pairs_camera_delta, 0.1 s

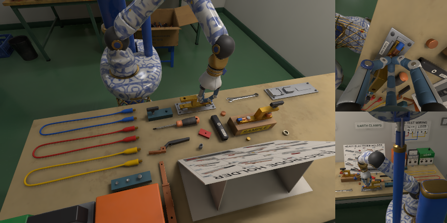R 163 -57 731, -10 64 76, 22 76 -61, 2, tips 0 -8 146, 7 5 146, -8 5 146. Base. Camera 583, 1 -62 -78

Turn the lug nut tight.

position x=-1 y=-3 z=-4 rotation rx=+1.8 ry=-9.0 rz=-13.3 grip=+3 thumb thumb_x=+0 thumb_y=-3 thumb_z=+1 index index_x=+2 index_y=+0 index_z=+2 middle middle_x=+0 middle_y=-1 middle_z=+0 | base forward=+0 left=+0 turn_left=+0.0
